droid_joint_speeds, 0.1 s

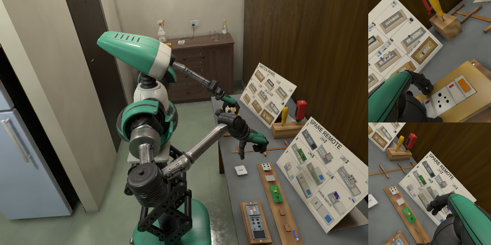R joints 117 87 -102 130 -94 63 -158, 412 -252 316, 1 0 -100, 91 41 1, 66, tips 16 6 125, 23 87 126, 6 87 126, -10 40 66, -21 39 60. L joints 57 91 -85 112 49 -30 46, 423 410 77, 0 -1 -100, -100 -1 0, 54, tips 16 -13 125, 24 -83 126, 6 -81 125, -10 -40 67, -21 -39 59. Torso joints 325. Base. Camera 227 -1005 993, -6 83 -56, 99 1 -10

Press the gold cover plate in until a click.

[0.00, -0.01, 0.00, -0.01, 0.00, 0.00, 0.00, 0.31, 0.000, 0.000, 0.000, 0.000, 0.000, 0.000, 0.000, 0.000, 0.000, 0.000, 0.000, 0.000, 0.000, 0.000, 0.000, 0.00, -0.01, 0.00, -0.01, 0.01, 0.00, -0.01, 0.43, 0.000, 0.000, 0.000, -0.001, 0.010, -0.001, 0.000, 0.000, 0.000, 0.000, 0.000, 0.000, 0.000, 0.000, 0.000, 0.001, 0.000, 0.000, 0.00]
